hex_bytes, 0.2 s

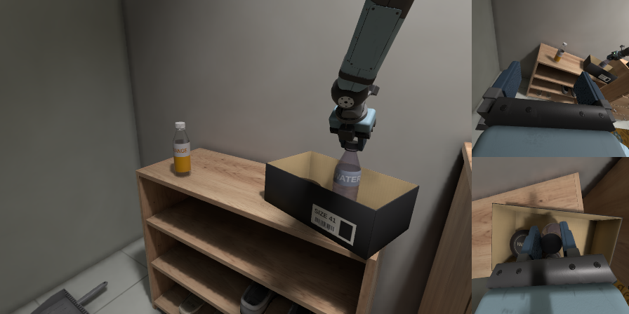R 314 201 694, 37 80 47, 79 0 -62, 33. L -678 64 569, 58 7 81, 80 -18 -56, 94. Camera 408, 0 34 94, 100 -1 0

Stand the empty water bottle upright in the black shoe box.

8008008008008008005BB800800800800800800000
